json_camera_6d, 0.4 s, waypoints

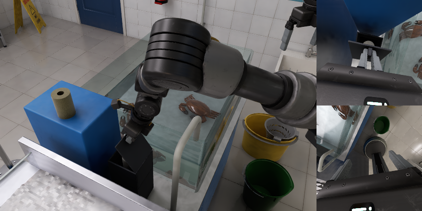R 472 -207 861, 0 75 66, 96 -19 22, 110. L -91 108 864, -32 59 74, 47 -58 66, 12. Camera 1652, 0 -75 -66
{"right": {"position": [0.472, -0.207, 0.861], "rotation": [-0.290, -0.630, 0.720, 0.957, -0.191, 0.218], "gripper": 0.110}, "left": {"position": [-0.091, 0.108, 0.864], "rotation": [-0.823, -0.560, 0.095, 0.472, -0.580, 0.664], "gripper": 0.012}}

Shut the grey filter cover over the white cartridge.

{"right": {"position": [0.472, -0.207, 0.862], "rotation": [-0.290, -0.629, 0.721, 0.957, -0.191, 0.218], "gripper": 0.110}, "left": {"position": [-0.131, 0.132, 0.916], "rotation": [-0.831, -0.545, 0.115, 0.472, -0.579, 0.665], "gripper": 0.010}}
